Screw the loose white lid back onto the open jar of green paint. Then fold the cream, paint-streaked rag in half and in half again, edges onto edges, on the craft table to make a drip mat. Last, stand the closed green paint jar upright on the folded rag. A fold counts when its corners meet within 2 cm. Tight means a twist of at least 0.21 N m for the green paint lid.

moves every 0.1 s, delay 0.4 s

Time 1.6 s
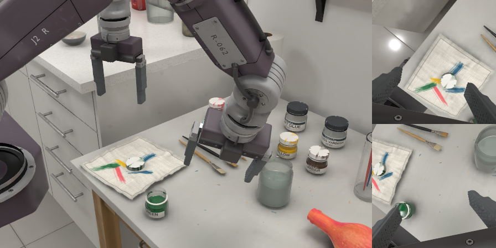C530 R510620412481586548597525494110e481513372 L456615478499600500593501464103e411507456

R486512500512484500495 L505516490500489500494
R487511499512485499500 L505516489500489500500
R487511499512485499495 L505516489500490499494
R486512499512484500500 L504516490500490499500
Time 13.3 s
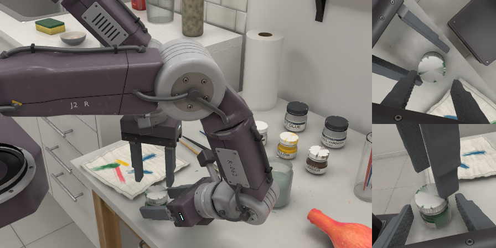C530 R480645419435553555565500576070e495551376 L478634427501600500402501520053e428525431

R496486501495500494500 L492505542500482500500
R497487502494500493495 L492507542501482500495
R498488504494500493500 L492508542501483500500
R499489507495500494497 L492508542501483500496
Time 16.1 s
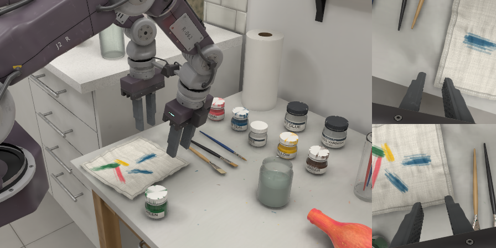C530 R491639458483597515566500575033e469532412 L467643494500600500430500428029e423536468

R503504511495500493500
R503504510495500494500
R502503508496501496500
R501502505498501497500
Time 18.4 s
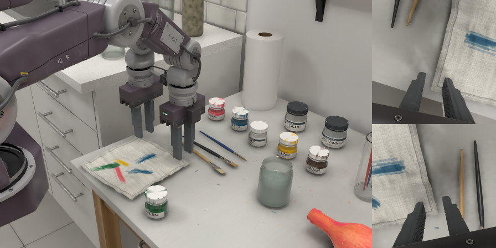C530 R493651467500600500569500573030e464548422 L466651493500600500431500427029e425540468

hold
hold
hold
R499501499500500500470 L499502499500500500471
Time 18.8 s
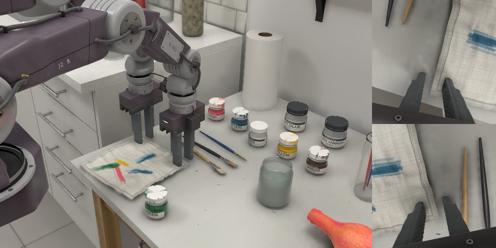C530 R493653467500600500569500573030e464550422 L466653493500600500431500428029e425542469

R499502499
hold
hold
hold
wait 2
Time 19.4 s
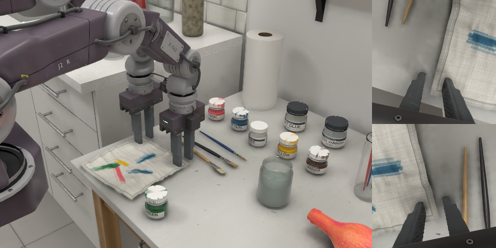C530 R493653467500600500569500573019e464550422 L466653493500600500431500428018e425542469

hold
R498494498 L497494498
R495486495 L495486495
R489475489 L490475488
R483470482 L483469482
R477470476 L477470476
R474476472499500501500 L473477472
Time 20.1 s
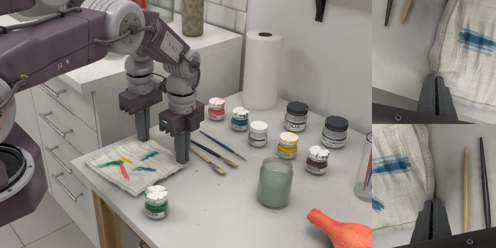C530 R493652467500600500569500572002e463546421 L465652493500600500431500427002e424539468

R471486470 L471487469
R470496469 L470496468
R472505470 L472505470
R476510474 L475510474
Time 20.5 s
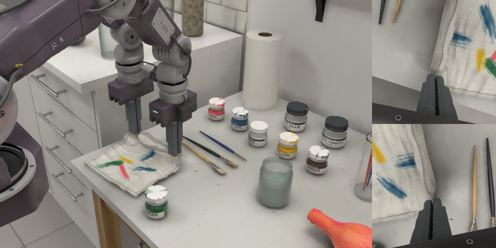C530 R486641459501600501569499572002e459527417 L458641485501600501431501427002e420523463

R482510481 L482510481
R488508488 L488507488
R494504494 L494504494
hold
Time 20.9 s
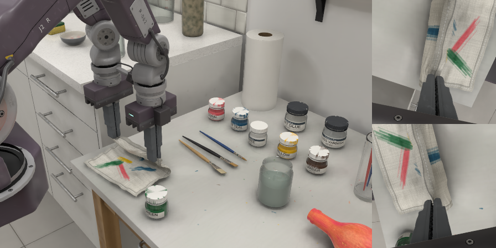C530 R474640447500600500569500572002e455519415 L446640472500600501431501427002e418516458

hold
hold
R496503496 L495501495
R493507492500500499510 L490504491499500500510
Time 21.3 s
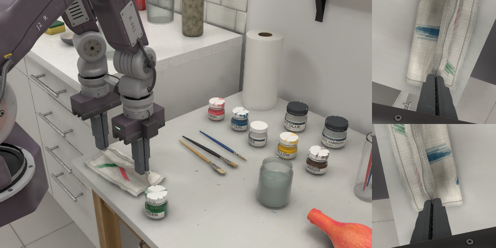C530 R470643442500600500569500572002e455519415 L442643468500600500431500427002e419517457

R490511489500500499508 L486508487499500500505
R489511489500500500520 L485511487500499500514
R492508491 L489510489
R495503494 L493506492500500500517
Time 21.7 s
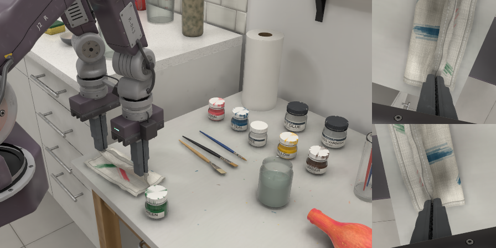C530 R469645441500600500569500572002e454520415 L440644466500600500431500428007e419516457

R496500495 L495502495
R495496495500500500507 L496499496
R493491491501500500500 L494495493
R492484488502502501513 L491492491500499500500
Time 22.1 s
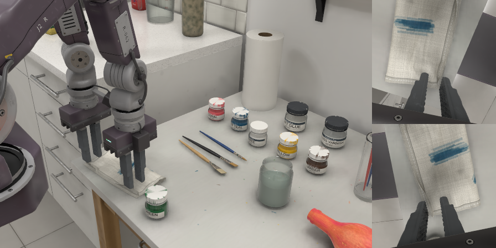C530 R465648437500600500569500572022e454521416 L436648462500600500432500427022e420518456

R498475488505506504500 L492488491500495500500
R507468490508509506511 L495486494500490500500
R519470485509511507500 L499485498500485500500
R527478476509510507511 L504486502500482500500
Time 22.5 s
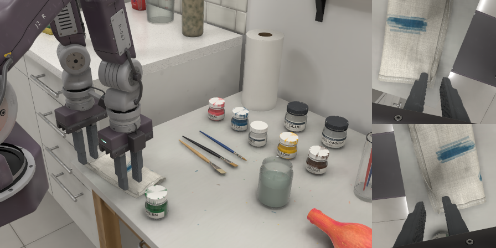C530 R463645434500600501570499572042e453517414 L433647460500600500432500427022e420516454

R533486468508509507500 L508488502500481501500
R536490463507509506511 L511491500500481501500
R537492461507508505500 L515496495500481500500
R536493462507508505500 L519500490500481500503
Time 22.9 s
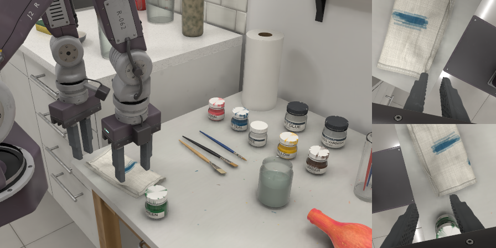C530 R470633428492599514579498561064e459507400 L433641459500600500448500415022e416511452

R529495468505506504500 L520501488500481500500
R522496477503504503500 L521501488500480500500
R511498488501502501500 L520501489500480499500
R502499496500501500500 L520501489500481499500
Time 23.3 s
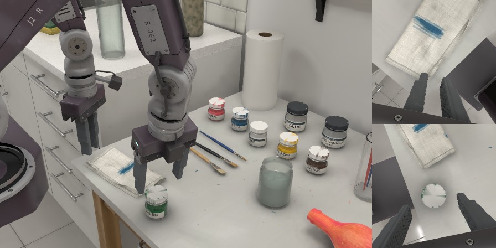C530 R485629412486595527586499550075e471506383 L439639457499600500473500404022e417511450

L520501489499481499500
L521502489499480499500
R499499500 L521502488500480500500
L520501488500481500503
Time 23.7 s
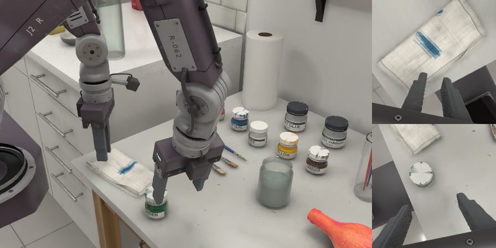C530 R491629406484594531588500547075e475507377 L448639452499600500501500400025e421514446

L521501488500481499500
L521501489500481499500
L520501489500481500500
L520501489499480499500
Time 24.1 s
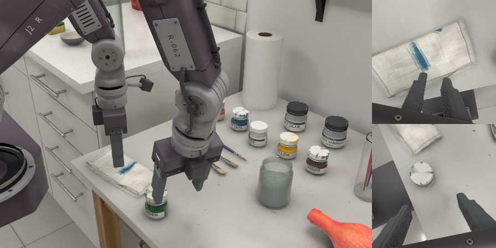C530 R491628406484594530589500547075e474507377 L458640447499600500529500404028e424518442

L521501488499480499500
L520501489500481499503
L516501491500485500500
R499499500 L511501494500489500500
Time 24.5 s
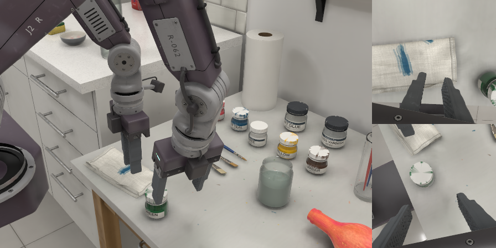C530 R491628406484594530588500547075e474507377 L467641442499600500555500417028e427523439

L506500496500494499500
hold
hold
hold
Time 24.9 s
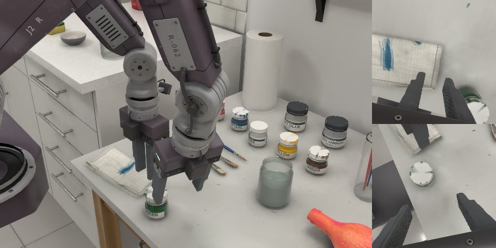C530 R491628406484594530588500547075e474507377 L474642439499600500573501431031e430528437

hold
hold
hold
hold
R499499501 L498499501
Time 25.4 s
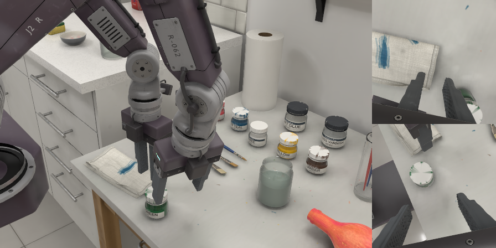C530 R491628406484594530588500547075e474507377 L475642438500600500574500432031e430528436

R499499502
L499499501
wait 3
L498504502
L496510504500499500500
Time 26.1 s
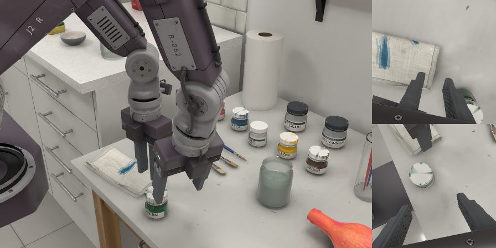C530 R491628406484594530588500547075e474507377 L475642439500600500574500432031e430528436

L495517506
L495520507500499500500
L497519505
L497515503
L498509501
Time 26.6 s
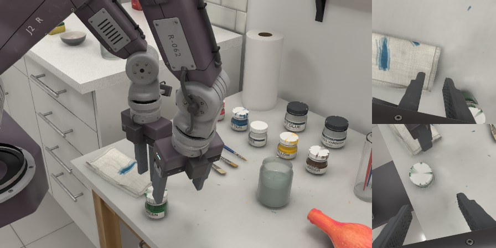C530 R491628406484594530588500547075e474507377 L474645440500600500574500433031e431530437

L499505500
hold
L499502500
hold
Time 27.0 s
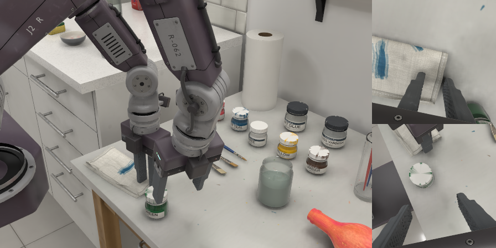C530 R491628406484594530588500547075e474507377 L473653441499600500575500433031e433535438

hold
L499502500500500500469
hold
hold
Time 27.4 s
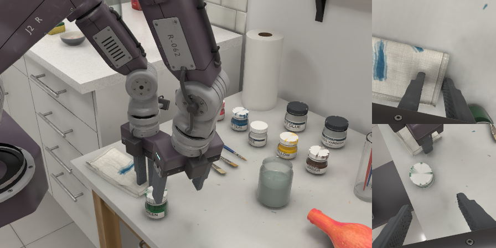C530 R491628406484594530588500547075e474507377 L473653441500600500575500433031e433536438

hold
hold
hold
L496494502499500499500
L492484505497499497500
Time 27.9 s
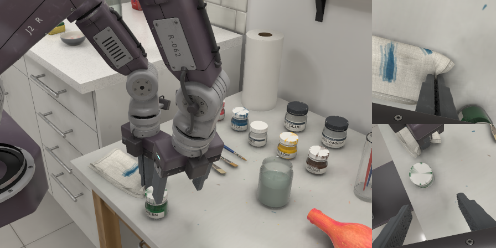C530 R491628406484594530588500547075e474508377 L473653441500600500575501433003e433536438

R498499500 L486473512495499495500
L478468518494500493500
R495500503 L470471523492500491500
R493501506499500499497 L465478527490500491500
R490502510 L465490529491500491500
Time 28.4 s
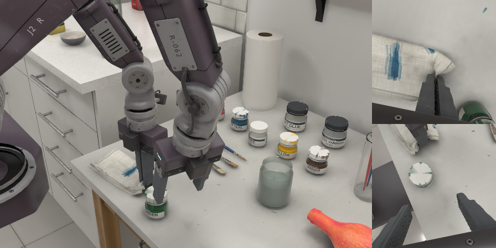C530 R491629406484594530588500547075e474507377 L471647444504600497575495434003e430528441

R487503513498500499500 L466499528491501491500
R484505514498500499500 L467506526492501491500
R483505515498500499500 L469510525492500490500
R484504513498500499500 L475511520494500492500
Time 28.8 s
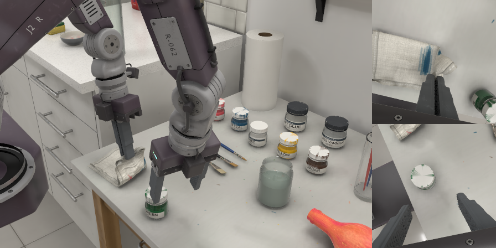C530 R489629409485594530588500547072e473507379 L458638454517597484574476436003e419515455

R489502510 L483508514496501494500
R494501505 L490504507498501497500
hold
R499500500 L499500499
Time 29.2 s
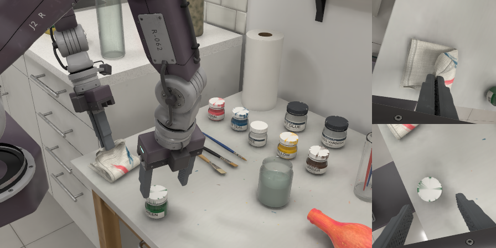C530 R483631415486595526588500547072e471507386 L445642465530592473570460440003e411518471

hold
R499499500
hold
R499501500500500500494 L499500500
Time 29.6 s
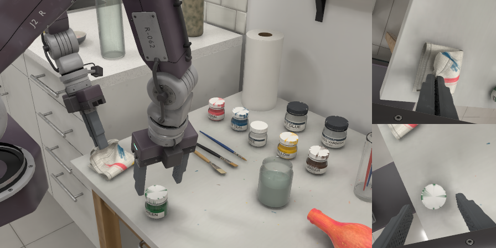C530 R481632416486596526589500546072e470507387 L443643467532590471568457441003e409520475

R498508501 L498503502500500499500
R497516504500501500490 L497506504500500499517
R496522506 L496508505
R496523506 L496507505500500499521
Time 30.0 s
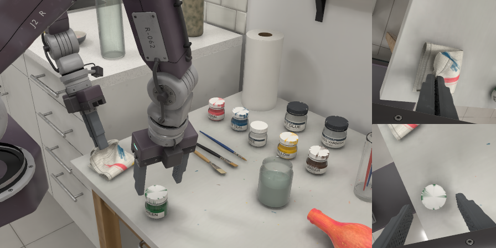C530 R481632416486596526589500547072e470508387 L443643467532590471568457440003e409520475

R497518504 L497503504
R498511502 L496499503
R498505500 L492496505502500502500
R499501500500500499460 L488491508504501504500
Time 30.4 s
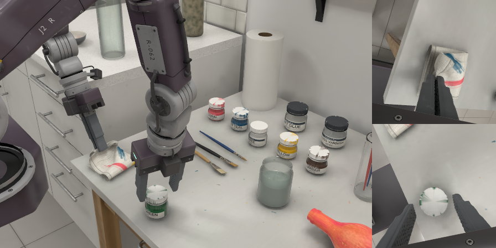C530 R480641419486596526589501546062e474514392 L442646469533590471568456441024e409523478

R499499500500500499460 L485484509506500508500
R499499500500500500460 L481479508509500511500
L476475507510500512500
R500500499500500500490 L472474507510500511500
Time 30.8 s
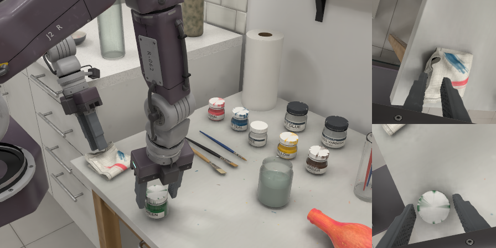C530 R480644419487596526589500546062e475517393 L439645471531591474568459439024e407521478

R500500499500500500490 L473478507508500508500
R499499500500500500490 L477485506505500505500
R499496500 L486493503502500503500
R498493501 L494498500
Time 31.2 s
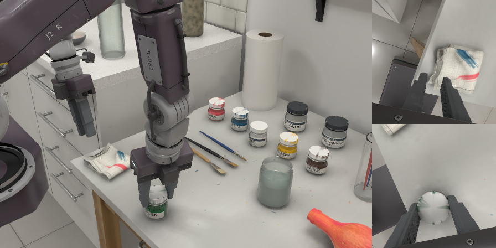C530 R480644419487596526589500546046e475517393 L430635475516598486573478435024e403508470

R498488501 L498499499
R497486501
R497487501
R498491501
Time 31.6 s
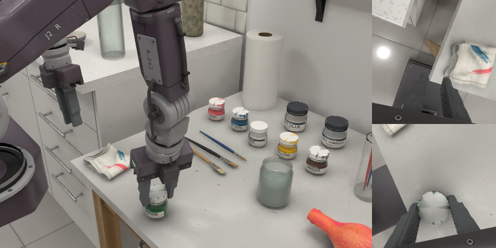C530 R479643420487596526589500546046e475516393 L424631477512599490574485434024e399504467

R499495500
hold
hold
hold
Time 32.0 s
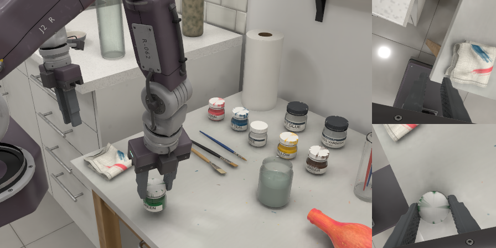C530 R479638420487596526589500546047e472512392 L423631477512599490574485434024e399504467

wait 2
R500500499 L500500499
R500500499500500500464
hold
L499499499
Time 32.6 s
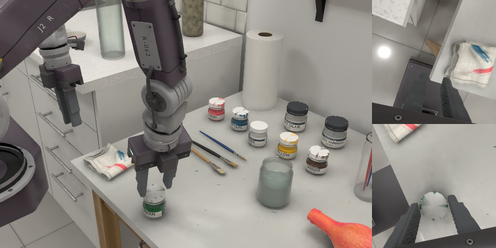C530 R479637420486596526589500546047e471512392 L423631477512599490574485434024e399504467

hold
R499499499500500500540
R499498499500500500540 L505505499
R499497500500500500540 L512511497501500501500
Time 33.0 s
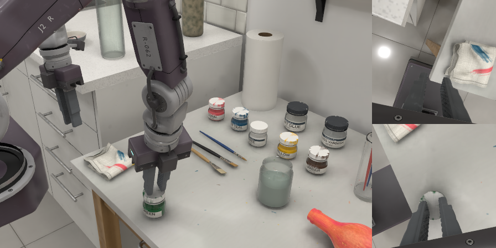C530 R479638420486596526589500546000e472512392 L424631476512599490574485434024e399504467

R500497500500500500540 L520520495501500502500
R500498500500500500540 L528527493502500502500
L527531493
L520530494501500501500
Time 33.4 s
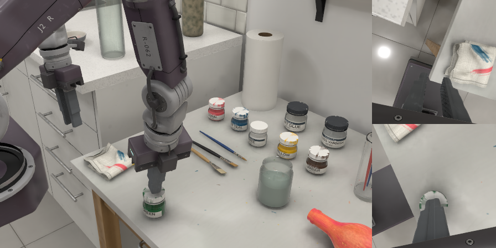C530 R479637420486596526589500546012e471511392 L425633476511599490574485434024e402506467

L512524497
L506518499
L502513499
L501508499
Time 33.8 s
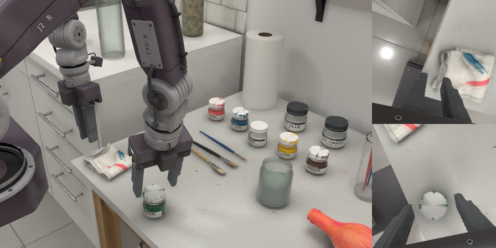C530 R479637420486596526589500546067e471511392 L435644474508599492574489434024e414518467

L500504500
L499501500500500499476
L500499499
hold
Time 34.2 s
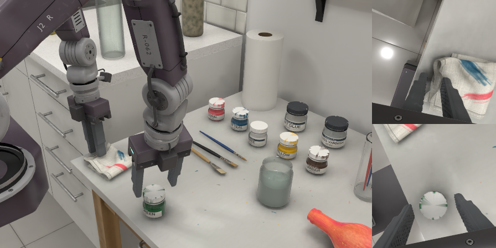C530 R479637420486596526589500546067e471511392 L438652473508599492574489434024e417523468

L501500498
hold
hold
L500500499
